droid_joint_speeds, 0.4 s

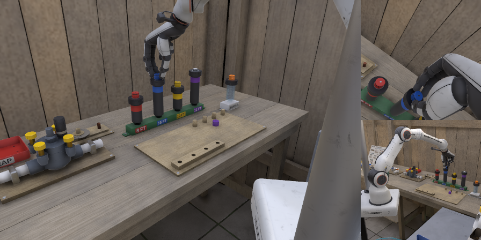R joints -35 33 79 12 37 -41, 645 484 987, 3 4 -100, 61 79 5, 18, tips 21 48 176, 34 88 178, 8 86 178, -14 61 80, -31 59 72. Torso joints 488. Base. Camera -270 280 1218, 90 12 -41, 13 -99 1

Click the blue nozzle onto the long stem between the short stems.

[0.02, -0.05, -0.05, -0.05, 0.13, -0.04, 0.70, 0.000, -0.028, 0.000, -0.001, 0.034, -0.001, 0.000, 0.036, -0.001, 0.002, -0.007, 0.022, -0.001, -0.005, 0.010, 0.001, 0.000, 0.000, 0.000]
